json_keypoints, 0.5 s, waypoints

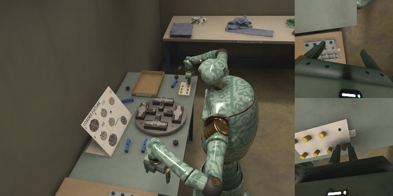R 313 -641 863, -2 -1 -100, -1 -100 1, 23. L 341 451 1045, 0 0 -100, -94 34 0, 110. Base. Camera 105 1190 2126, 25 -76 -61, -97 -24 -9
{"right": {"points": [314.9, -640.6, 982.6, 313.2, -620.0, 862.5, 312.9, -662.6, 862.8]}, "left": {"points": [340.5, 450.4, 1165.3, 279.8, 473.0, 1045.2, 401.9, 428.4, 1045.5]}, "base": [0.0, 0.0, 0.000]}

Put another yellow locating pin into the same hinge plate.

{"right": {"points": [316.1, -639.2, 1004.2, 314.5, -629.9, 884.2, 314.3, -649.9, 884.3]}, "left": {"points": [340.6, 450.5, 1165.2, 279.9, 473.1, 1045.1, 402.0, 428.4, 1045.4]}}
